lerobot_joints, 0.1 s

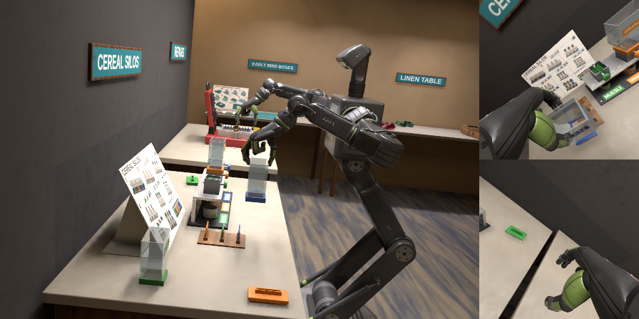R joints 101 82 -89 109 -102 68 -151, 471 -398 294, -1 -1 -100, 100 1 -1, 67, tips 15 5 124, 24 88 125, 6 88 125, -10 40 66, -21 39 59. L joints 141 101 -122 117 77 -75 20, 394 456 289, 0 1 -100, -100 -4 0, 53, tips 15 -12 125, 24 -80 126, 7 -80 125, -10 -42 56, -22 -41 51. Torso joints 426. Base. Camera 409 1847 605, 3 -97 -22, -99 -6 10
{"right_j1.pos": 100.5, "right_j2.pos": 81.8, "right_j3.pos": -89.1, "right_j4.pos": 109.2, "right_j5.pos": -102.3, "right_j6.pos": 68.1, "right_j7.pos": -150.7, "right_grip.pos": 70, "right_thumb_x.pos": 14.8, "right_thumb_y.pos": 5.5, "right_thumb_z.pos": 124.4, "right_index_x.pos": 23.9, "right_index_y.pos": 87.9, "right_index_z.pos": 125.4, "right_middle_x.pos": 6.4, "right_middle_y.pos": 88.0, "right_middle_z.pos": 125.2, "right_ring_x.pos": -10.0, "right_ring_y.pos": 40.3, "right_ring_z.pos": 66.0, "right_little_x.pos": -21.4, "right_little_y.pos": 38.7, "right_little_z.pos": 59.3, "left_j1.pos": 141.1, "left_j2.pos": 101.0, "left_j3.pos": -122.4, "left_j4.pos": 116.9, "left_j5.pos": 77.3, "left_j6.pos": -75.2, "left_j7.pos": 19.8, "left_grip.pos": 55, "left_thumb_x.pos": 15.3, "left_thumb_y.pos": -12.4, "left_thumb_z.pos": 124.5, "left_index_x.pos": 23.9, "left_index_y.pos": -80.2, "left_index_z.pos": 125.6, "left_middle_x.pos": 6.8, "left_middle_y.pos": -80.3, "left_middle_z.pos": 125.1, "left_ring_x.pos": -10.2, "left_ring_y.pos": -41.9, "left_ring_z.pos": 56.4, "left_little_x.pos": -21.7, "left_little_y.pos": -40.9, "left_little_z.pos": 51.4, "t1.pos": 426.4, "forward.pos": 0.0, "left.pos": 0.0, "turn_left.pos": 0.0}

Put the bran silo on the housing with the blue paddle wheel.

{"right_j1.pos": 100.5, "right_j2.pos": 81.8, "right_j3.pos": -89.1, "right_j4.pos": 109.2, "right_j5.pos": -102.2, "right_j6.pos": 68.1, "right_j7.pos": -150.8, "right_grip.pos": 70, "right_thumb_x.pos": 14.9, "right_thumb_y.pos": 5.1, "right_thumb_z.pos": 124.4, "right_index_x.pos": 23.8, "right_index_y.pos": 88.1, "right_index_z.pos": 125.4, "right_middle_x.pos": 6.4, "right_middle_y.pos": 88.3, "right_middle_z.pos": 125.2, "right_ring_x.pos": -10.0, "right_ring_y.pos": 40.4, "right_ring_z.pos": 66.0, "right_little_x.pos": -21.2, "right_little_y.pos": 38.6, "right_little_z.pos": 59.2, "left_j1.pos": 140.6, "left_j2.pos": 90.0, "left_j3.pos": -120.7, "left_j4.pos": 118.9, "left_j5.pos": 80.2, "left_j6.pos": -75.5, "left_j7.pos": 31.9, "left_grip.pos": 40, "left_thumb_x.pos": 16.2, "left_thumb_y.pos": -30.6, "left_thumb_z.pos": 122.3, "left_index_x.pos": 23.5, "left_index_y.pos": -71.4, "left_index_z.pos": 125.0, "left_middle_x.pos": 6.4, "left_middle_y.pos": -71.3, "left_middle_z.pos": 123.0, "left_ring_x.pos": -10.1, "left_ring_y.pos": -43.3, "left_ring_z.pos": 55.7, "left_little_x.pos": -21.1, "left_little_y.pos": -40.6, "left_little_z.pos": 51.5, "t1.pos": 426.3, "forward.pos": -0.1, "left.pos": 0.0, "turn_left.pos": 0.0}
